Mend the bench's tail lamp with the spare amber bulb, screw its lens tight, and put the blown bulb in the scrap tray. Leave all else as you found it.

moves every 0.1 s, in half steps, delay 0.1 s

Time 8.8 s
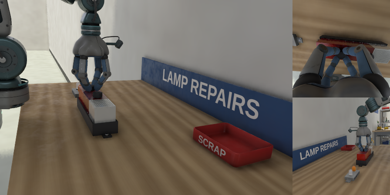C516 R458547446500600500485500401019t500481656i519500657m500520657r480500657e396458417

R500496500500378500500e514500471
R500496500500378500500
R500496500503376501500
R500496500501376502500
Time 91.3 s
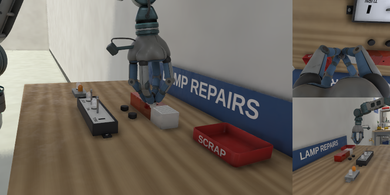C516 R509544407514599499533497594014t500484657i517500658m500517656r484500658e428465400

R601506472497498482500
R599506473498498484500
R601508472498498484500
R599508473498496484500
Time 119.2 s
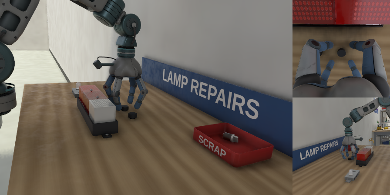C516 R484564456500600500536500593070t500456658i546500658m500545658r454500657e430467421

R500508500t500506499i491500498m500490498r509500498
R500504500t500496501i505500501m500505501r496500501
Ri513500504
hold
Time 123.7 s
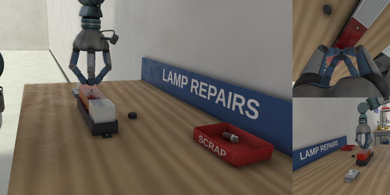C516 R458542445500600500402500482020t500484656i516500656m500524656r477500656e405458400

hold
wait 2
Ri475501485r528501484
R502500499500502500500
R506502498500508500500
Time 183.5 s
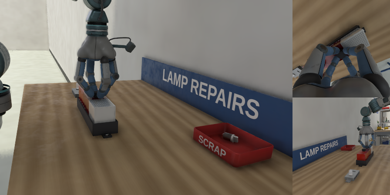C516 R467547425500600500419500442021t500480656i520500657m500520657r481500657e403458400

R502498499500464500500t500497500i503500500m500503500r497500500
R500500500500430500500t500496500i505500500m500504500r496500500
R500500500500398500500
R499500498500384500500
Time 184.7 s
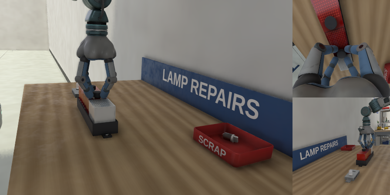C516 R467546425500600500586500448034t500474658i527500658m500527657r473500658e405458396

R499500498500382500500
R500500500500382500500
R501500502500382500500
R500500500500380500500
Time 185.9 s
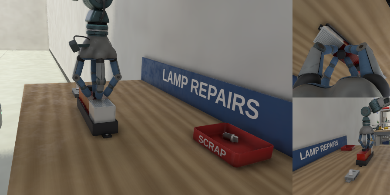C516 R467547425500600500465500594034t500473657i527500658m500527657r473500658e406459393

R500500500499382498500
R501500502500382500500
R500500500500388500500
R500500500500428500500
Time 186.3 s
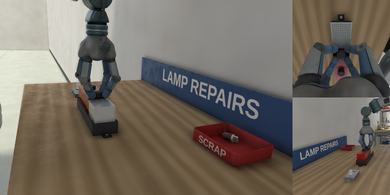C516 R467547425500600500403500526034t500473657i527500658m500527657r473500658e406459393

R500498500500472500500
hold
R500500500
hold
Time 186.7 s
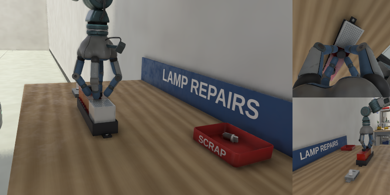C516 R467546425500600500400500494034t500473657i527500658m500527657r473500658e406459393

hold
hold
R500502500
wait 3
R500500500500502500500t500504500i495500500m500496500r506500500
R500500500500504500500
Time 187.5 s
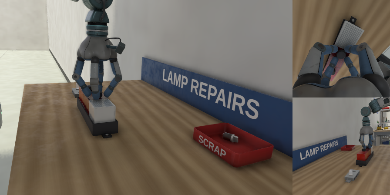C516 R467547425500600500400500494034t500473657i527500658m500527657r473500658e406459393

R500500500500508500500t500504500i495500500m500496500r506500500
R500500500500516500500t500504500i495500500m500496500r506500499e500504494
R500500500500532500500t500504500i495500500m500496500r501500499
R499500498500552500500t500499500i500500499m500495500
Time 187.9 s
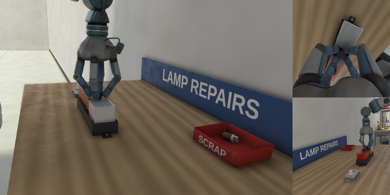C516 R467547425500600500400500500026t500477657i523500658m500523657r479500658e406460393

R500500500500580500500t500506497i489500494m500490495r513500494
R500500500500602500500t500513493i478500488m500480489r524500488
R500500500500614500500t500520489i470500482m500472482r532500481
R500498500500616500500i471500483m500473483r530500482
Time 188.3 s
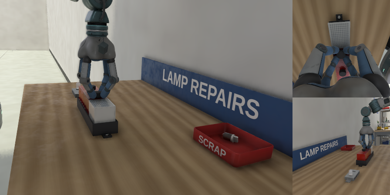C516 R467547425500600500414500551022t500479657i521500657m500520657r480500657e406460393

R500498500500616500500m500474484
R499498498500616500500t500518491
R499498498500616500500
R499498498500616500500
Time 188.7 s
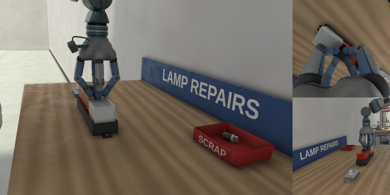C516 R467547425500600500480500598021t500479656i520500657m500519657r480500657e406459393

R499498498501618502500e502502499
R499498498501618502500
R499498498500616500500
R500498500500616500500
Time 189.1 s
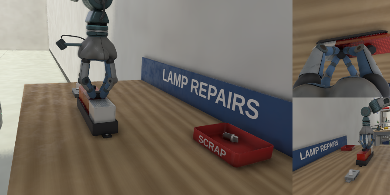C516 R467547425500600500560500580021t500480656i520500657m500520657r480500657e405459394

R499498498500616500500
R497498499500616500500
R498498501500616500500
R498498501501616502500e502498499
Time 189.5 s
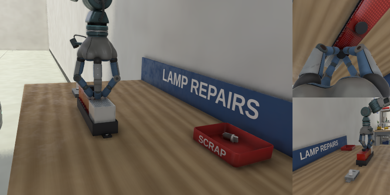C516 R467547425500600500600500510021t500480656i520500657m500520657r480500657e405459395

R498498501501616502500
R498498501500616500500
R498498501500618500500
R500498500500616500500
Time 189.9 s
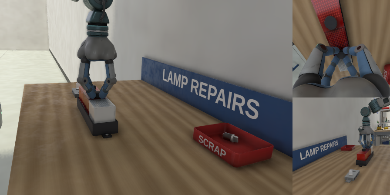C516 R467547425500600500580500441021t500479656i520500657m500520657r480500657e405458396

R500498500500616500500
R500498500500616500500
R500498500500616500500e495500504
R500498500500616500500
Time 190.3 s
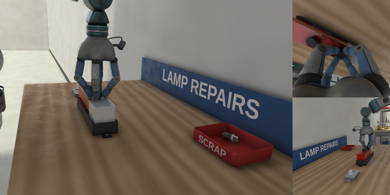C516 R467547425499600500499500400021t500479656i520500657m500519657r480500657e404458398

R500498500499616498500
R500498500499610498500
R500498500500570500500i472499484m499473484r529499483
R500498500500528500500i472499484m499474484r529499483
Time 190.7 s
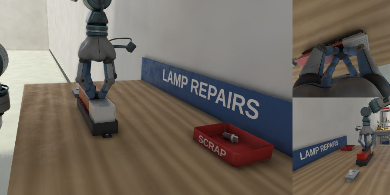C516 R466547425500600500426500432021t500479656i520500657m500519657r480500657e403458400

Ri472499484m499474484r529499483
Ri472499484m499473484r529499483
Ri472499484m499473484r529499483
Ri472498484m499473484r529498483
Ri472498484m499473484r529498483
Ri472498484m499473484r529498483
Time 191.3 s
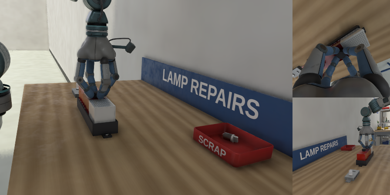C516 R466547425500600500419500442021t500479656i520500657m500519657r480500657e403458400

R502496499i472498484m499473484r529498483
Ri472498483m499473483r529498482
Ri472498483m499473483r529498482
Ri472498483m499473483r529498482
Ri472498484m499473484r529498483
Rt500509496i485499493m499486493r516499493
R500496500500498500500t500499500i500500499m500500499r500500499
R500496500500488500500t500498500i502500500m500502500r498500500
R500498500500474500500t500496500i504500500m500504500r496500500
R500498500500448500500
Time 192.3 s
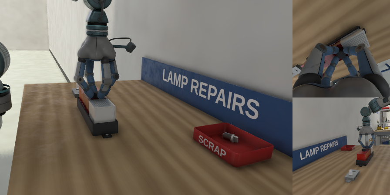C516 R467547425500600500422500437026t500477657i522500657m500522657r478500658e403458400

R500500500500414500500
R500500500500390500500i502500500m500503500r497500500e506500483
R500500500500382500500t500499500i502500500
R499500498500382500500t500499501i502500500
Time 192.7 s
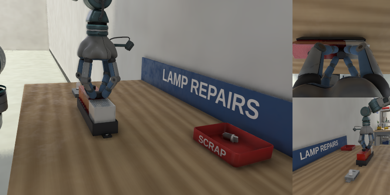C516 R467547425500600500475500403031t500475657i525500657m500525657r475500658e404458398

R500500500500382500500t500499501
R500500500500380500500r499500500
R500500500500380500500m500501500
R500500500500382500500
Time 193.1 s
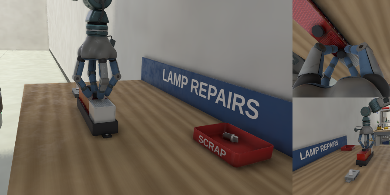C516 R467547425500600500557500418034t500474658i527500657m500526657r473500658e404458396

R500500500500382500500
R500500500500382500500
R500500500500380500500
R500500500500380500500
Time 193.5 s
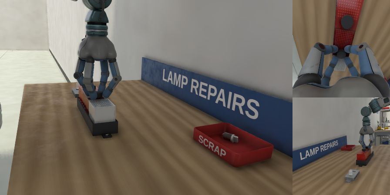C516 R467547425500600500599500488034t500474658i527500657m500527657r473500658e405458395

R500500500500382500500
R500500500500382500500
R500500500500382500500
R500500500498380501500
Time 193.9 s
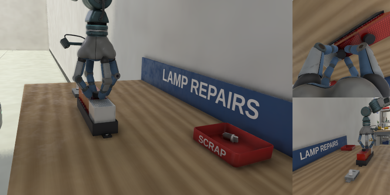C516 R467547425500600500574500568034t500474658i527500657m500527657r473500658e405458394

R500500500500380500500
R501500502500382500500
R500500500499382498500e503506490
R500500500499382498500
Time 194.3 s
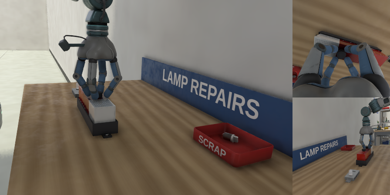C516 R467547425500600500497500600034t500474658i527500657m500527657r473500658e406459394

R499500498500382500500
R501498502500380500500
R501500502500380500500
R500500500500382500500
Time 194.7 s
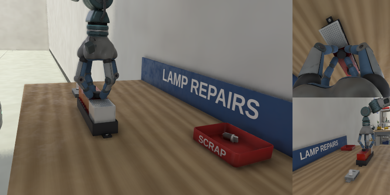C516 R467547425500600500422500563034t500474658i527500657m500527657r473500658e406460393

R500500500500382500500
R500500500500406500500
R499500498500452500500
hold
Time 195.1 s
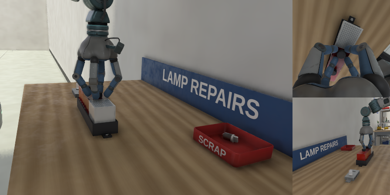C516 R467547425499600500400499496034t500474658i527500657m500527657r473500658e406460393

R500500500
hold
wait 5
Rt500505500i495500500m500496500r505500500
R500502500500504500500
